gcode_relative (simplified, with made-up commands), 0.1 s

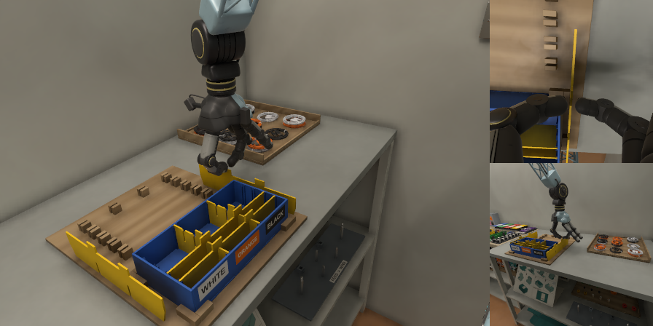R 697 12 944, 1 1 -100, 12 -99 -1, 9, tips 0 -17 158, 30 123 159, 0 15 160, -30 125 156. Base. Camera 180 476 1339, 62 -62 -49, -73 -68 -5

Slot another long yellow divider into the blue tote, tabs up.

G91 G1 X0.1 Y0.0 Z-1.5 A0.0 B0.0 C0.0 S8.9
